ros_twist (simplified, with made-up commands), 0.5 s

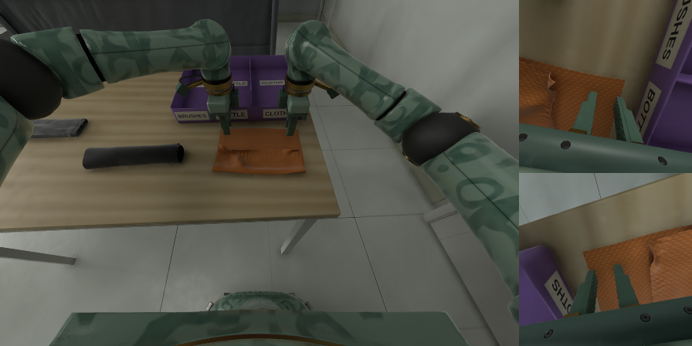R 619 -92 30, -1 2 -100, -100 1 1, 25. L 623 97 31, 0 0 -100, 100 0 0, 25. Base. Head 0 57. Camera 220 0 401, 54 0 -84, 0 -100 0

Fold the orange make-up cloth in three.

right_twist: {linear: {x: 0.016, y: 0.001, z: -0.003}, angular: {x: 0.00, y: 0.00, z: 0.00}}
right_gripper: {position: 0.025}
left_twist: {linear: {x: 0.018, y: -0.001, z: -0.002}, angular: {x: 0.00, y: 0.00, z: 0.00}}
left_gripper: {position: 0.025}
cmd_vel: {linear: {x: 0.000, y: 0.000}, angular: {z: 0.000}}
head: {pan: 0.00, tilt: 0.00}
